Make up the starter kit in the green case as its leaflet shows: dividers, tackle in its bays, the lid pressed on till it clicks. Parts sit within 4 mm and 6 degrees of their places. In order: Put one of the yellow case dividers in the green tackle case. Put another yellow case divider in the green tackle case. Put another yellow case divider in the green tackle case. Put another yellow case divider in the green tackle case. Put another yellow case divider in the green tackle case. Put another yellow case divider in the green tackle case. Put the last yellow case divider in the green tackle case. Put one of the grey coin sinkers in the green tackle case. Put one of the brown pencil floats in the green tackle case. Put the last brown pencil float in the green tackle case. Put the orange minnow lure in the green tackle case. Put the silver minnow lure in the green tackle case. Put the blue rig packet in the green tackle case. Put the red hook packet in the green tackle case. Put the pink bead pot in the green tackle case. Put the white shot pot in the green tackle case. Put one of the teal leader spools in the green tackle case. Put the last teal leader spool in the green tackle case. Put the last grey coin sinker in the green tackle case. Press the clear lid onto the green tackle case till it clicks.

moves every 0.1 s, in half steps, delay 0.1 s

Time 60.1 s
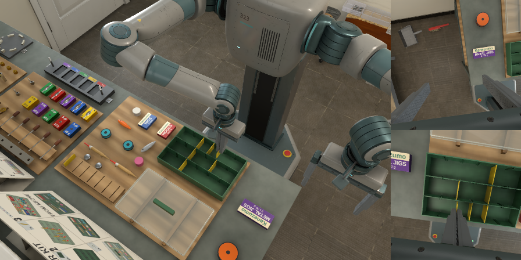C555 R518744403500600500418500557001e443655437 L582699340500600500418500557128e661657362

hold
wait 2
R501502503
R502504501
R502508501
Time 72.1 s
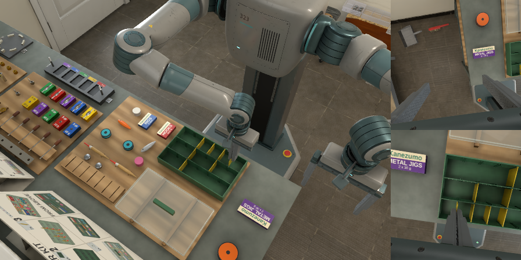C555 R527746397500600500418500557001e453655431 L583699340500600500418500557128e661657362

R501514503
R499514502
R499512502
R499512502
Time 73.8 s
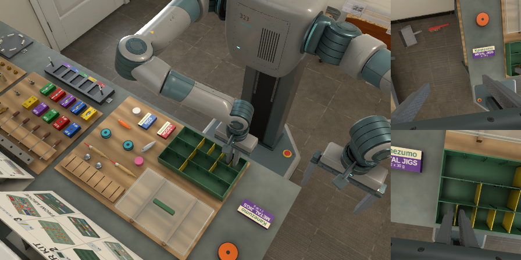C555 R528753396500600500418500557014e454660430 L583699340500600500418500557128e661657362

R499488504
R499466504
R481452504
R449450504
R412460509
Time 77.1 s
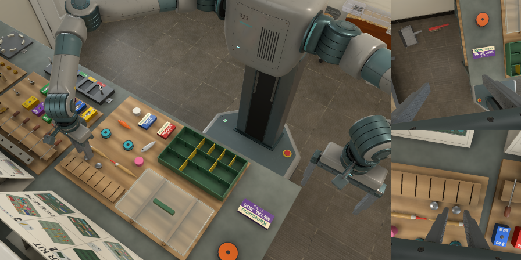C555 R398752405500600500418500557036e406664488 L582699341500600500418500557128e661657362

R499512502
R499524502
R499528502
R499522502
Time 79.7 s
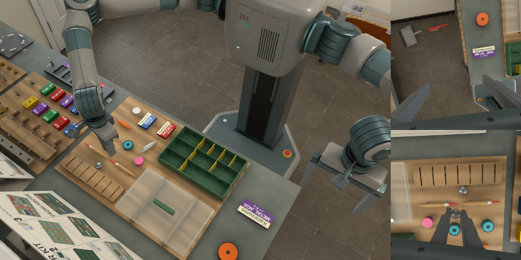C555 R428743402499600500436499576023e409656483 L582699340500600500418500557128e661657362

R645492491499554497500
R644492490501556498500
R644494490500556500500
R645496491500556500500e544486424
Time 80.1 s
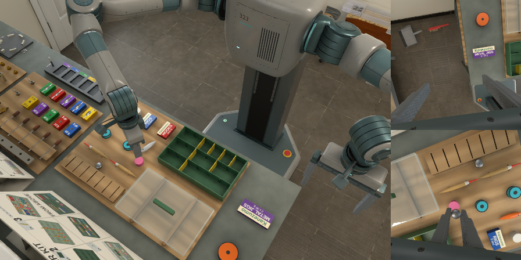C555 R451742400499600500462499593023e413653473 L582699340500600500418500557128e661657362

R645496491498554499500e552484419
R645498491499554497500
R644498490499556497500
R644498490498556499500
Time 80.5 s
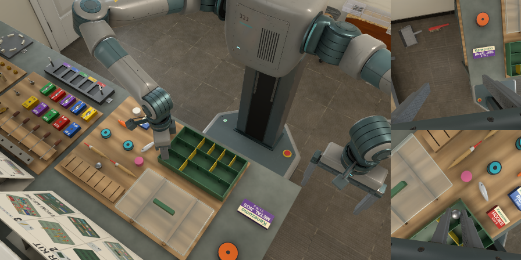C555 R478742398500600500497500600023e422651460 L583699340500600500418500557128e661657362

R643500492500556500500
R644502493500554500500
R644504493498554499500e590494413
R645504491498554499500e594496416
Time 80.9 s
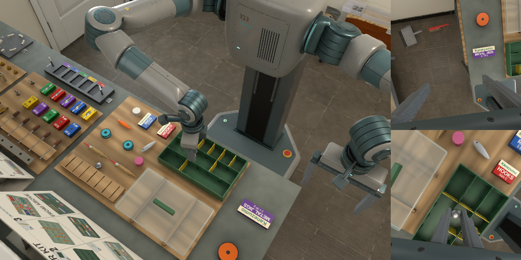C555 R502743396499600500528500596023e435650445 L583699340500600500418500557128e661657362

R644506490498552499500e599498420
R644510490499546497500e604508423
R628516492498538499500
R604520495498528499500
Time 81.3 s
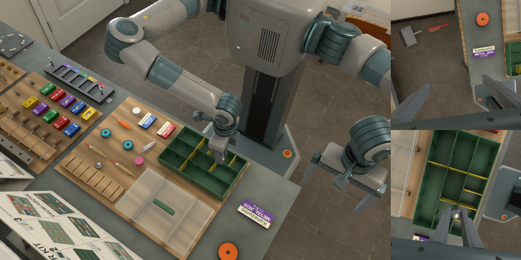C555 R523745394499600501549500587023e452650432 L583699340500600500418500557128e661657362

R572518497498520499500
R538512501
hold
hold
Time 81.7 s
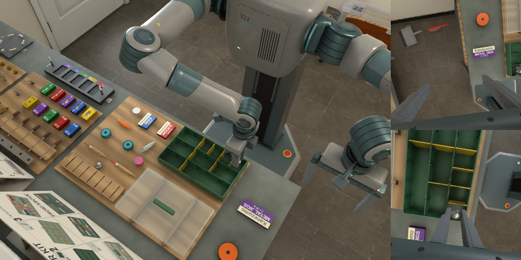C555 R532747394500600500557500582023e459651428 L583699340500600500418500557128e660657362

hold
hold
R502516501
R502532501
R501546503
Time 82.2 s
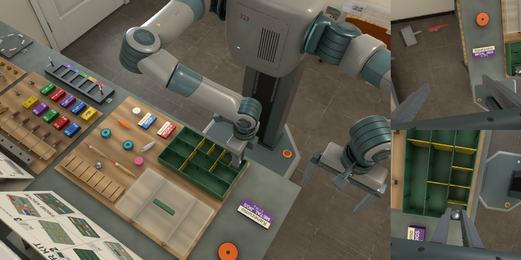C555 R532749393500600500557500582023e460653427 L583699340500600500418500557128e661657362

R499548502
R499540502
R501526503
R501512503
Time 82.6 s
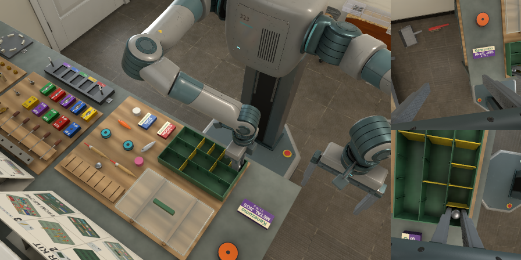C555 R532757393500600500557500582023e460658426 L583699340500600500418500557128e661657362

hold
hold
hold
hold
hold
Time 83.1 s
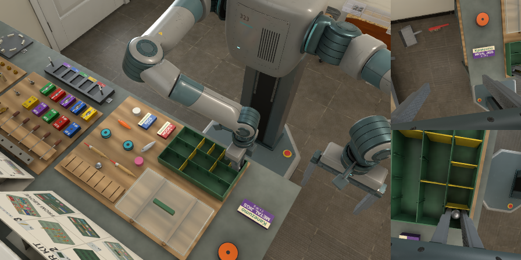C555 R532757393500600500557500582023e460658426 L583699340500600500418500557128e661657362

R499498502500500500510
R499498502500500500503
R499492502
R498478503
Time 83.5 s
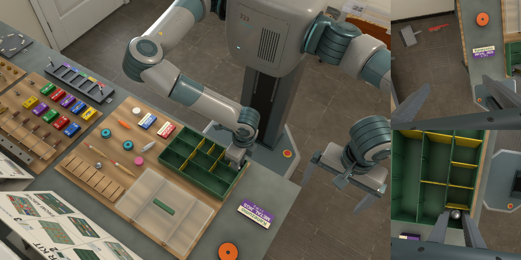C555 R532757393500600500557500582026e460658426 L583699340500600500418500557128e661657362

R499460504
R501444503
R482438505
R449446512
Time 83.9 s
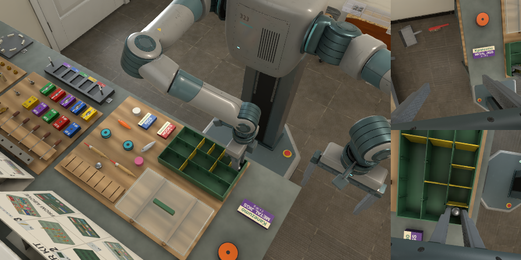C555 R531749394500600500557500582026e459653428 L583699340500600500418500557128e661657362

R413458519e431470545
R387470525e411474561
R373480528500500500490
R367486529
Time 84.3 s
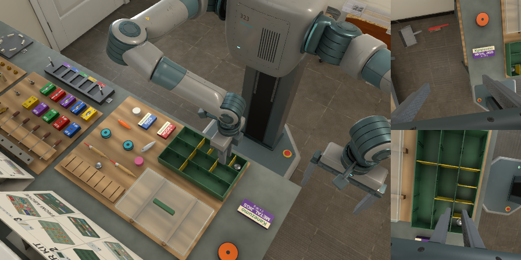C555 R515744397500600500557500582016e446649437 L582699340500600500418500557128e661657362

R366490528
R366492528
R365494530
R365496530e425498587
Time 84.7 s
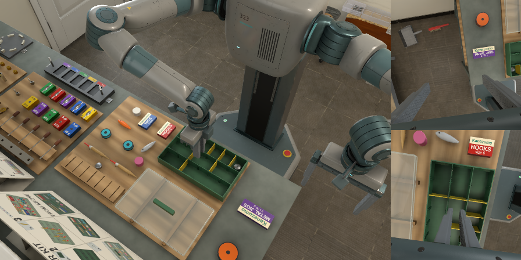C555 R490743401500600500557500582016e430648451 L583699340500600500418500557128e661657362

R365496530
R365498530
R366498528
R366498528
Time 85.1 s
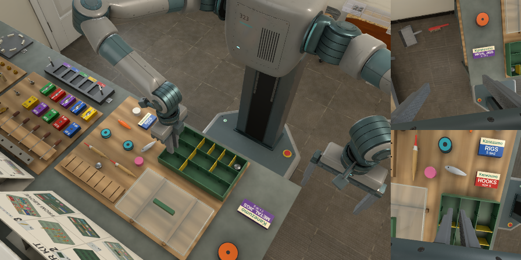C555 R468743406500600500557500582016e418649467 L583699340500600500418500557128e661657362

R365500530
R365500530e457512582
R365502530e464508579
R365502530e469506575
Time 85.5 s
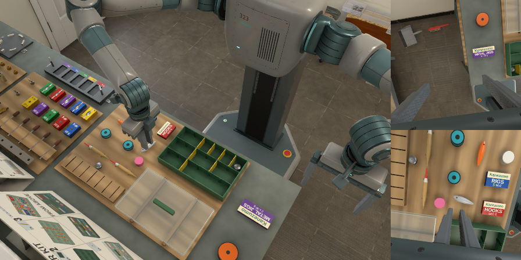C555 R448743410500600500557500582016e410650482 L582699340500600500418500557128e661657362

R365502530
R363502529
R366506528
R366508528
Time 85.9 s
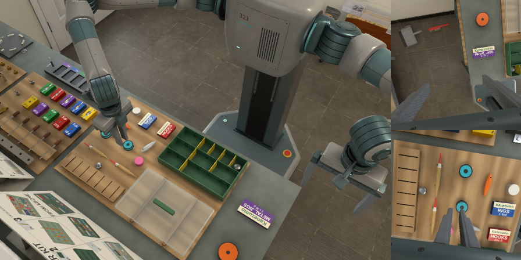C555 R426744414500600500557500582016e406653494 L582699341500600500418500557128e661657362

R366508528
R365510530
R373516528e492518526
R387522525
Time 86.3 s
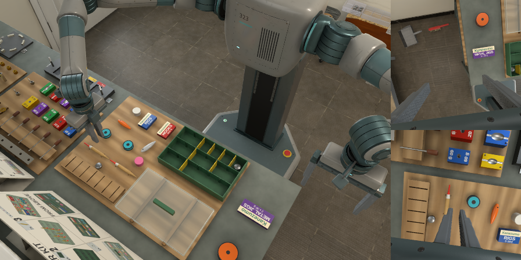C555 R404746418501600500557500582016e403656501 L582699341500600500418500557128e661657362

R415530520
R449534512
R478532507
hold
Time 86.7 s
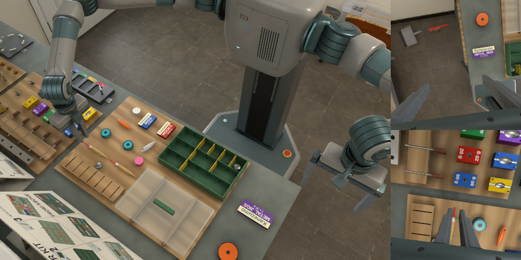C555 R393751421500600500557500582016e403660502 L582699341500600500418500557128e661657362

hold
hold
hold
R500512500
R500524500
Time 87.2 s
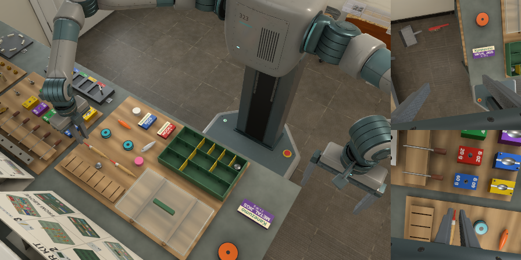C555 R393752421500600500557500582016e403660502 L582699341500600500418500557128e661657362

R500528500
R499522502
R499516502
R501514503
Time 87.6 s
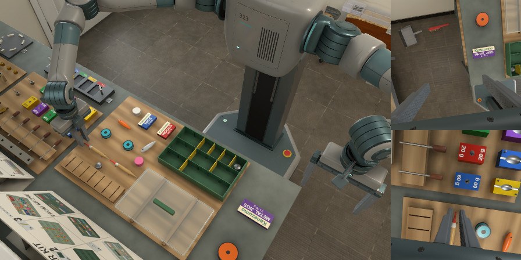C555 R392757420500600500557500582016e403663501 L582699340500600500418500557128e661657362

hold
hold
hold
hold
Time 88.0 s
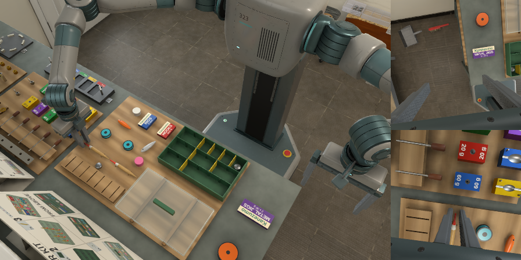C555 R392758421500600500557500582016e403663501 L582699341500600500418500557128e661657362

R502498501500500500490
hold
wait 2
R499492502
R499478502
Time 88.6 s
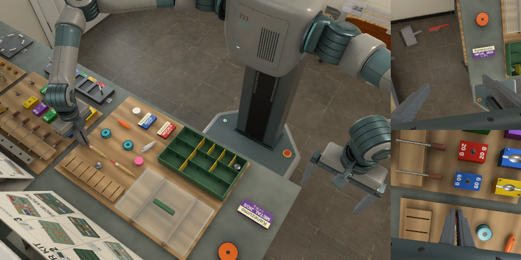C555 R392758420500600500557500582005e403663501 L582699341500600500418500557128e661657362

R499458502
R501440503
R518436498
R548440486e506466487
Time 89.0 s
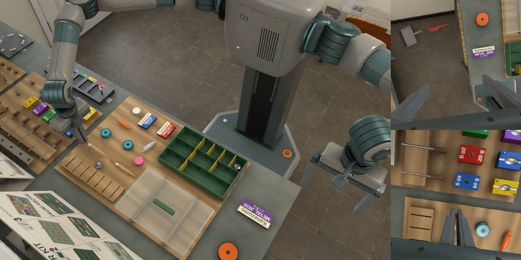C555 R392752420500600500557500582005e403660502 L582699341500600500418500557128e661657362

R582454475e509468472
R606466468e512470460
R619478462
R626484459501502498500
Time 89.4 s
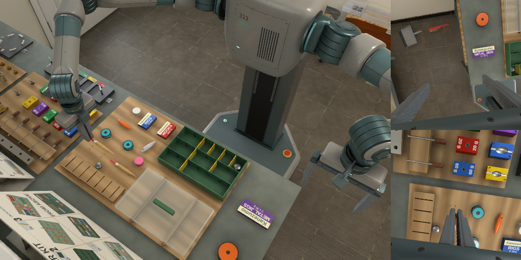C555 R405744416499600500557500582005e404654498 L582699341500600500418500557128e661657362

R628488460
R628490460
R629492461498502499500e526486429
R629494461e531484425
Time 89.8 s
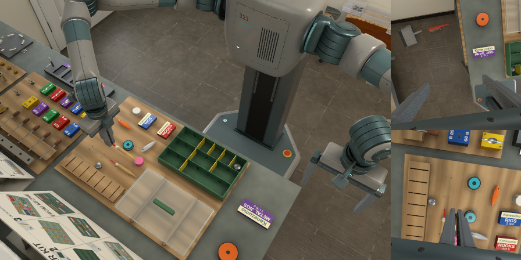C555 R429742408499600501558500582005e408652487 L582699340500600500418500557128e661657362

R629496461498502499500
R628498460
R628498460501502498500
R628500460
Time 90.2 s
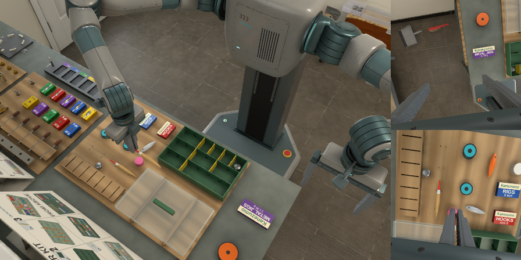C555 R450742401499600500559500581005e414650474 L583699340500600500418500557128e661657362

R628502460500502500500e553498410
R628506460498502499500e562496407
R628508460498502499500e566500409
R628512460498502499500
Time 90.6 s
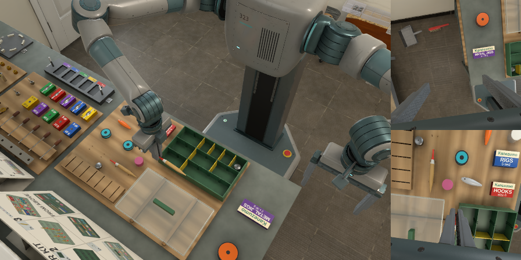C555 R471743394499600501560500580005e424649459 L583699340500600500418500557128e661657362

R614516466
R593522473
R562520483
R533512491
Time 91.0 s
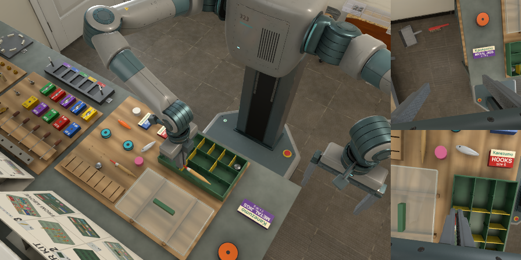C555 R487746389499600501560500580005e433651447 L583699340500600500418500557128e661657362

hold
hold
hold
hold
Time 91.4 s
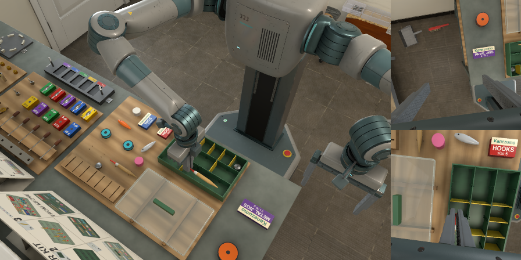C555 R489747388500600500560500580005e434652446 L582699340500600500418500557128e661657362

R501504503
R501512503500498500500
R501524503
R501534503
R501540503
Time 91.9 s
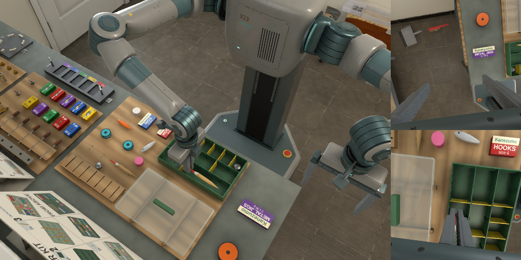C555 R490751388500600500560500580005e434654445 L583699340500600500418500557128e661657362

R499540502
R501534503
R499524502
hold
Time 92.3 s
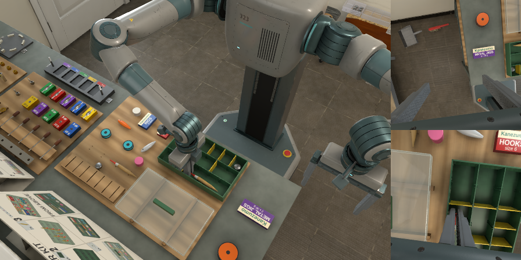C555 R490756388500600500559500580005e434658444 L583699340500600500418500557128e661657362

hold
R501500503
hold
hold
R501498503500500500510
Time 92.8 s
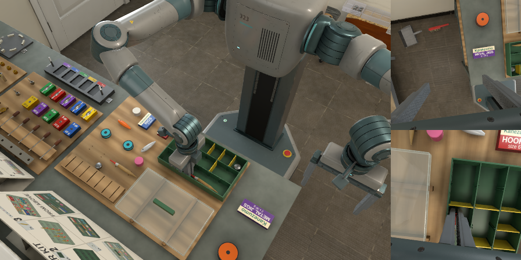C555 R490758388500600500559500580005e434659444 L583699340500600500418500557128e661657362

R501498503500500500507
hold
hold
R499492502
R499478502
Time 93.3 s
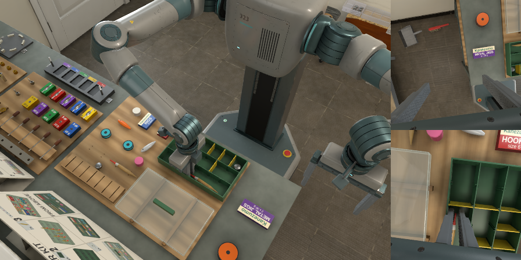C555 R490757388500600500559500580012e434659444 L583699340500600500418500557128e661657362

R499460502
R501442503e501462506
R484436506
R453440512
